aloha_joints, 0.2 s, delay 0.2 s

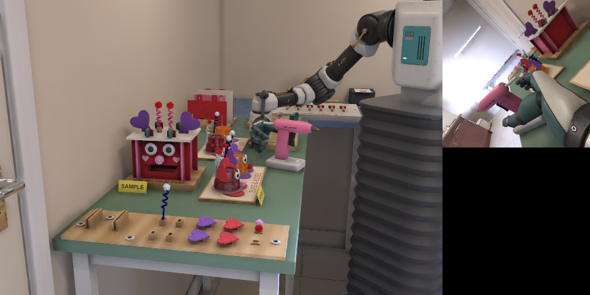R joints -7 47 102 133 -46 -2, 413 -208 90, -3 100 -7, 100 3 3, 87, tips 15 -4 124, 21 97 126, 4 98 125, -12 98 121, -28 99 105. Torso joints 360. Base. Camera 1346 811 434, -56 -78 -27, -81 58 0
[-0.128, 0.824, 1.785, 2.327, -0.795, -0.036, 0.91, 0.015, -0.004, 0.124, 0.021, 0.097, 0.126, 0.004, 0.098, 0.125, -0.012, 0.098, 0.121, -0.028, 0.099, 0.105, 0.360, 0.000, 0.000, 0.000]

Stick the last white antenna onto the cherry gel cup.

[-0.130, 0.615, 1.908, 2.001, -0.783, 0.136, 0.80, 0.015, 0.001, 0.124, 0.021, 0.096, 0.126, 0.004, 0.092, 0.125, -0.012, 0.094, 0.121, -0.028, 0.094, 0.107, 0.360, 0.000, 0.000, 0.000]
